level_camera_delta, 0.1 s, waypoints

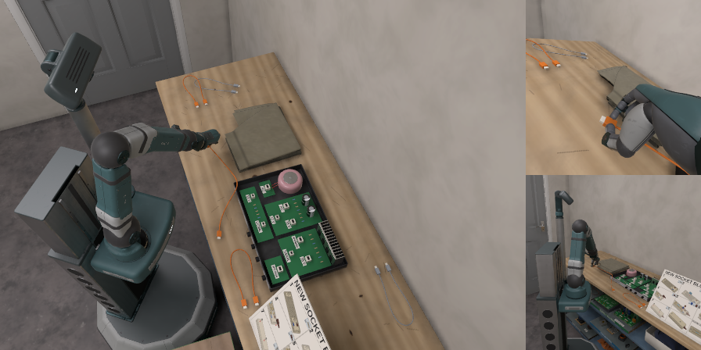R -216 1345 1033, -17 96 24, 81 0 59, 4, tips 17 32 108, 19 57 111, 6 45 63. Base. Camera 1410, 0 83 55, 100 0 0

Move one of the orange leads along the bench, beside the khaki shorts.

R499513500500503500496t502519487i505476480m500499501
